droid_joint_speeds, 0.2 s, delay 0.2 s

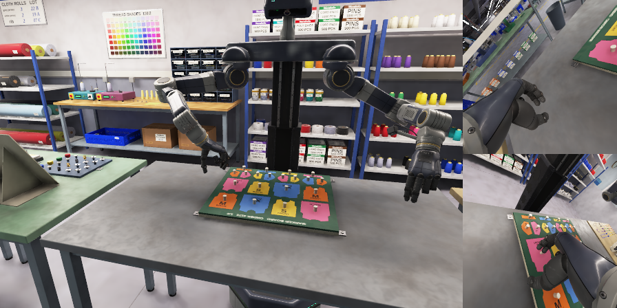R joints 67 79 -109 98 113 -84 -109, 312 -241 97, -2 0 -100, -72 70 1, 62, tips 15 8 124, 24 85 126, 6 86 125, -10 40 66, -22 40 59. L joints 96 62 -88 94 79 -60 -27, 433 419 117, 0 -1 -100, -94 34 0, 22, tips 15 -28 125, 24 -65 125, 6 -66 126, -10 -40 66, -22 -39 59. Torso joints 666. Base. Camera 1292 90 513, -91 -24 -33, -25 97 -1

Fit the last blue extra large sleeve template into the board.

[0.36, -0.01, 0.09, -0.27, 0.15, 0.22, 0.38, 0.34, 0.000, 0.000, 0.000, 0.000, 0.000, 0.000, 0.000, 0.000, 0.000, 0.000, 0.000, 0.000, 0.000, 0.000, 0.000, 0.00, -0.01, -0.01, -0.01, -0.01, 0.01, -0.01, 0.77, 0.000, 0.000, 0.000, 0.000, 0.000, 0.000, 0.000, 0.000, 0.000, 0.000, 0.000, 0.000, 0.000, 0.000, 0.000, 0.006, 0.000, 0.000, 0.00]
